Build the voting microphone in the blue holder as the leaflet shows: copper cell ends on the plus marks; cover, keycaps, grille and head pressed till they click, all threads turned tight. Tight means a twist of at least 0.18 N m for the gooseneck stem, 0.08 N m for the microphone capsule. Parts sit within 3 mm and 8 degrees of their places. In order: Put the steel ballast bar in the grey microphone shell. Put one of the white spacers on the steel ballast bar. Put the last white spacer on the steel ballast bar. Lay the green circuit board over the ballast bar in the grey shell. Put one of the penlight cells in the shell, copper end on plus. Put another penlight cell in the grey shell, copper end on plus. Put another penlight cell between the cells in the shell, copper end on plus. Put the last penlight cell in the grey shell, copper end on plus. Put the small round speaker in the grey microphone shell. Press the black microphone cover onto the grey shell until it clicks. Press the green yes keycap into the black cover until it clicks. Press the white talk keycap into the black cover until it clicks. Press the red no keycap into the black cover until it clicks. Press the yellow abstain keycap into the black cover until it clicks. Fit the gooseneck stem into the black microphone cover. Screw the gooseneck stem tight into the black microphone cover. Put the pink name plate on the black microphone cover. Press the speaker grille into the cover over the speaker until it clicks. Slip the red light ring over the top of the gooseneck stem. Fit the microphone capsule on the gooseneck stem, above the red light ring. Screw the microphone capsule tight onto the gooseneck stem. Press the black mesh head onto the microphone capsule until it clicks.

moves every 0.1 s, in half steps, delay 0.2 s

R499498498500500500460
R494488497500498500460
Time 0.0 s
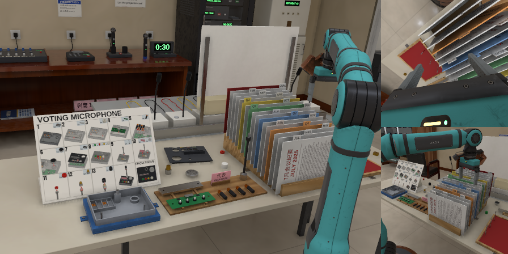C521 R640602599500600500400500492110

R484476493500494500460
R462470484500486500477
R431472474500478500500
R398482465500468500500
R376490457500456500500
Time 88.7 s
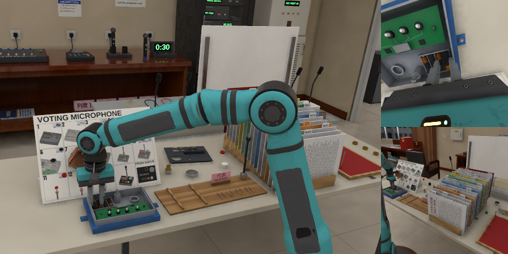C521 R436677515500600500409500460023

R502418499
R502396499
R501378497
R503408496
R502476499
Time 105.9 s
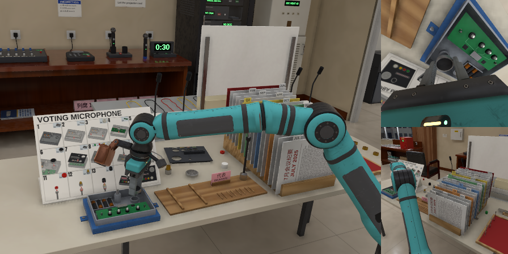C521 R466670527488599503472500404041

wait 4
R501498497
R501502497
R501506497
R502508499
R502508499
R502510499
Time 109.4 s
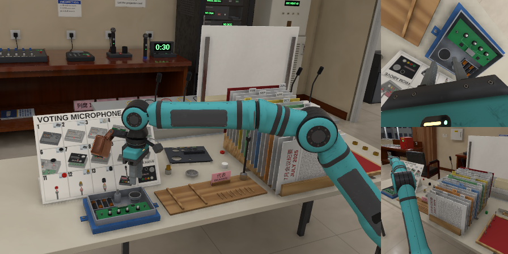C521 R466660527499600500472500404038

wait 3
B499504500
B495515500
B489529500
B485539500
B485542500
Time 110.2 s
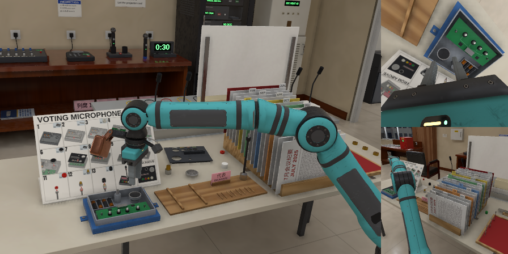C521 R464660526499600500472500404038

B487537500
R505492502500500500500 B491526500
hold
R504494500
hold
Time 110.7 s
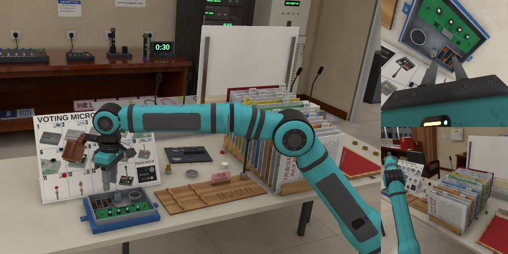C521 R445661517500600500472500404038

hold
hold
hold
hold
R504482500
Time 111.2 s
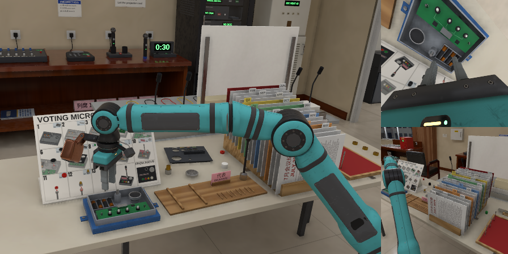C521 R445660517500600500472500404038

R509466504500498500500
R527446515500496500500
R548436529500494500500
R577436549500492500500
R597446565500490500500
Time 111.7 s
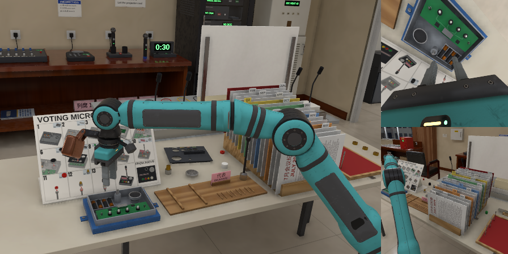C521 R447656518500600500473500404038

R613460577500488500500
R617472584500488500500
R615484589500486500500
R612490596502484499500
R606494601502484499500
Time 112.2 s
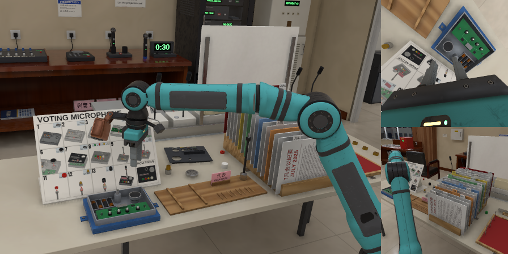C521 R468645533500600500481500402038

R600496607502484499500
R590496615500484500500
R582498619500482500500
R572500627500482500500
R563504632502484499500
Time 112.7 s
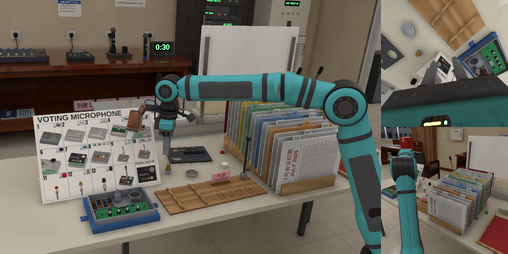C521 R492644557500600500494500400038

R554508635502484499500
R546512637502484499500
R536518640502484499500
R530526641502484499500
R522538639502486499500
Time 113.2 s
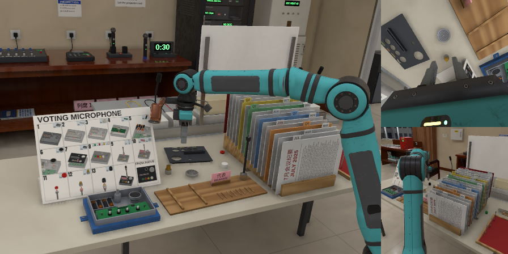C521 R506646588500600499508499400038

R518548632502488499500
R513564616502490499500
R512576596501490502500
R508580564501492502500
R505574538503494501500
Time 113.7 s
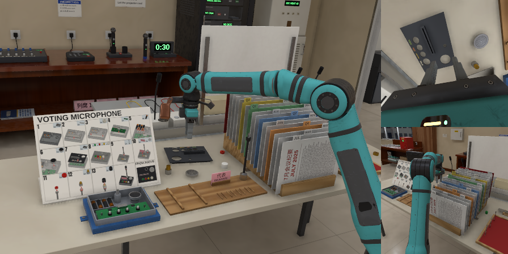C521 R510654616500600500518500402038

R503556514
R502538504
R502518499500500500500
hold
hold
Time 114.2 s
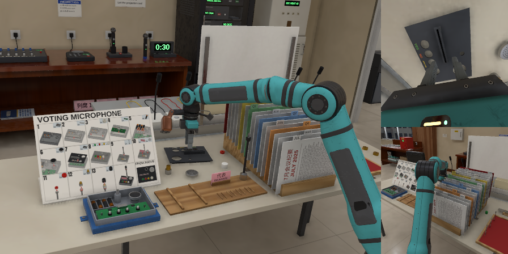C521 R511672628500600500523500403038

hold
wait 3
R501494497
hold
hold
hold
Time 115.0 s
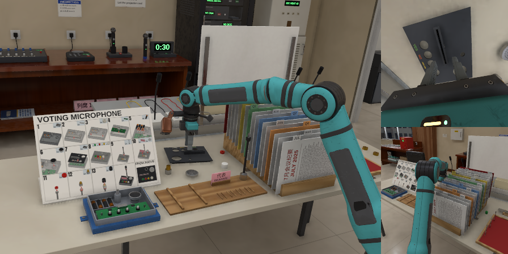C521 R511673628500600500523500403038

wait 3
R502518499
R502538499
R502544499
R502530499
R504514498
R504504498501500502470
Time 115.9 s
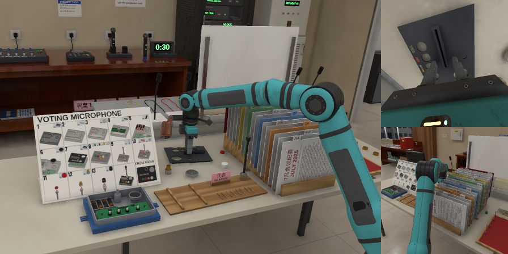C521 R511678628500600500523500403038

R502498499
R502498499500500500500
hold
R501494497
R501482497500502500500
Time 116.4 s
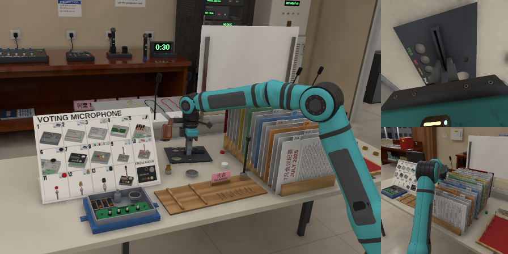C521 R511680628500600500523500403014

R503464494500506500500
R506438478500516500500
R512422455500528500500
R519420419500544500500
R526430390500556500500
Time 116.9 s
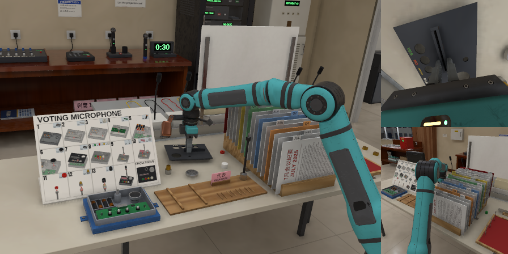C521 R512675627500600500518500402014

R528444368500566500500
R527458358500574500500
R522470353500582500500
R516478350500588500500
R507484350500592500500
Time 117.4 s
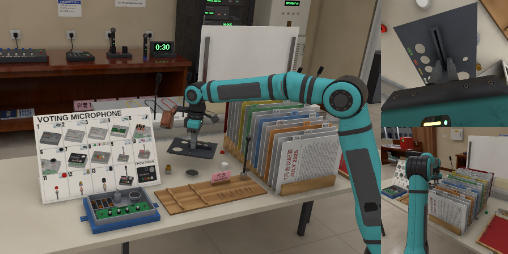C521 R516661603500600500473500404014

R495490350498596501500
R480494351498598501500
R464496356498600501500
R444496362500602500500
R430496369500602500500
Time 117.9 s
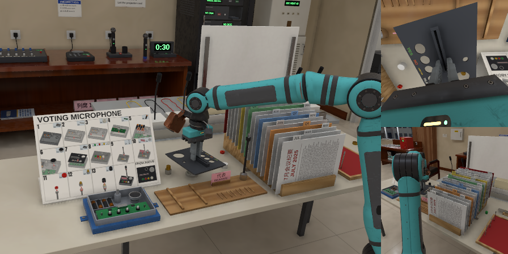C521 R517659569500600500415500447014

R413498379498600501500
R400496388498596501500
R390498399498592501500
R383496407497590499500
R377496417498584501500
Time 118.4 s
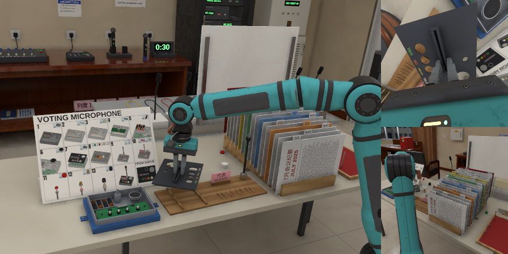C521 R500658540500600501403499524014

R373498424498578501500
R375500430500568500500
R383506437500558500500
R403516448498546501500
R428526464499534503500
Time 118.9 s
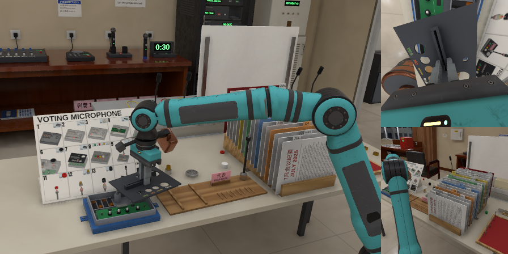C521 R471659521500600501438500579014

R461530478499518503500
R484526491
R498514496500502500500
R502504499
hold
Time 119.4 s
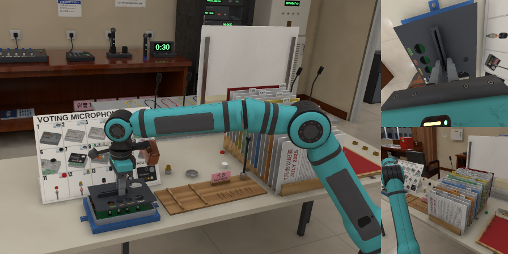C521 R456665513500600500459500591014

hold
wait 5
R499496498
R496498497500502500500
R496502497
R501508497
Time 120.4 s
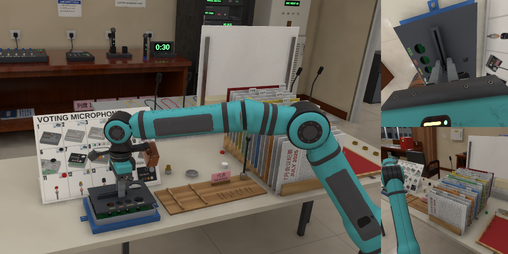C521 R456665513500600500459500591014

R502508499
R504508498
R502508499
R502508499
R502508499
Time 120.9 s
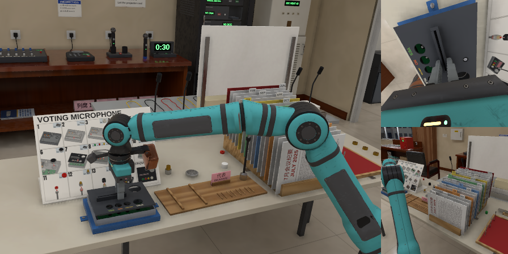C521 R455668513500600500460500592014

R502508499
R502508499
R502508499
R504510498
R504510498
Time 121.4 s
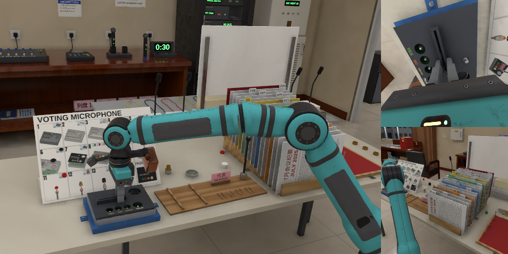C521 R455671513500600500460500592014

R501512497
R501516497
R501520497
R501522497
hold
R502518499
R502514499
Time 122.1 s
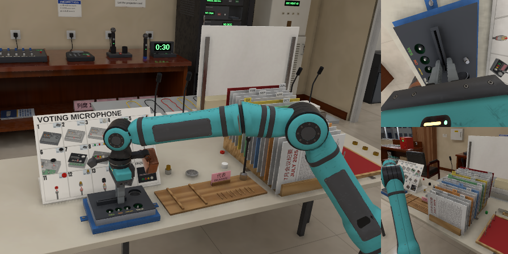C521 R455672513500600500460500592014

R502508499
R501504497
R501498497
R501494497
hold
R504492498
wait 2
R504494498500500500510
R502494499500500500509
R502494499
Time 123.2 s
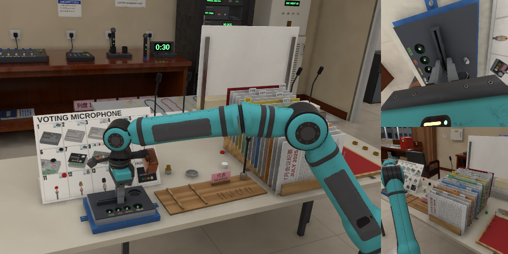C521 R455671513500600500460500592014

hold
R502490499
R502476499
R510456501500496500500
R527438508500488500500
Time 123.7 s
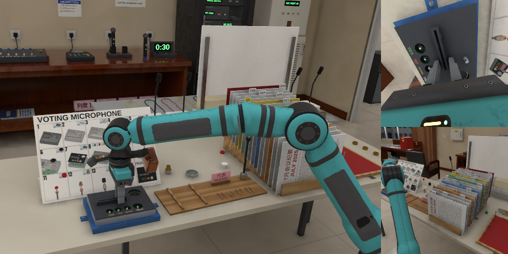C521 R455670513501600500460500592023

R555426518499476498500
R589426529500462496500
R594442530500460496500
R563466520
hold
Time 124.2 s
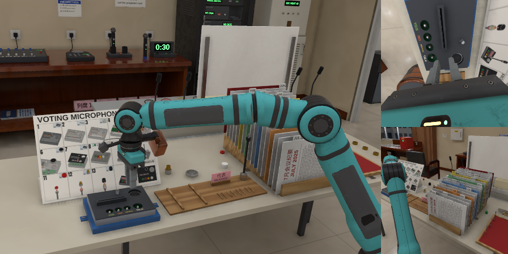C521 R466657517502600500445501583023

R504498500
hold
hold
hold
R550480516501478497500
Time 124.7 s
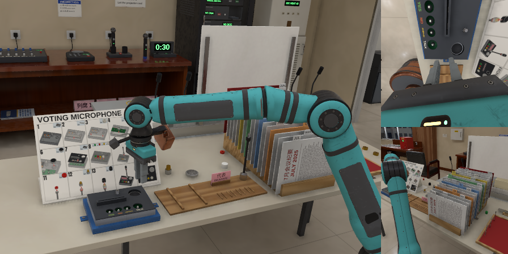C521 R472654519503600500439502579023

R598464533502458495503
R632448546502444495500
R637450546502442495500
R635454547503442494500
R635452547505442493500
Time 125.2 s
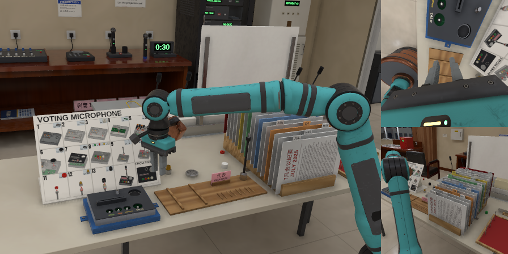C521 R488648525505600502421503561026

R635448547505442493500
R635446547506442494500
R635444547506442494500
R633444548506444494500
R632444546507444496500
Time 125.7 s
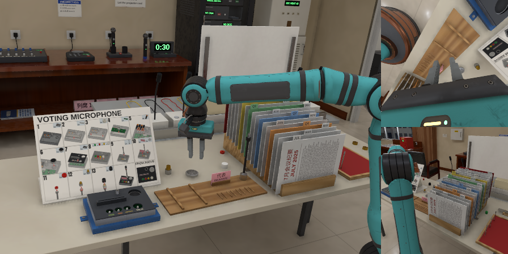C521 R519637536507599508402506519026

R632444544507444496500
R632442541507444496500
R631442542507444496500
R631442542508444498500
R632442541509444500500
